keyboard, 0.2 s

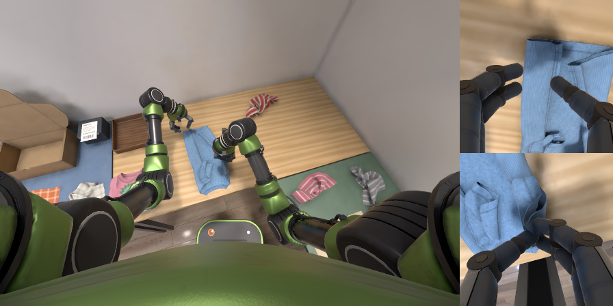R -20 712 333, 3 100 2, 100 -4 8, 0, tips 0 -6 145, 12 4 147, -12 5 147. L -241 739 523, 0 100 0, 94 0 34, 30, tips 0 24 145, 12 -23 147, -12 -23 146. Base. Head 0 63. Camera 829, 0 89 45, 100 0 0

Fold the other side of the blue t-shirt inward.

R> d17 f8 w5 l2
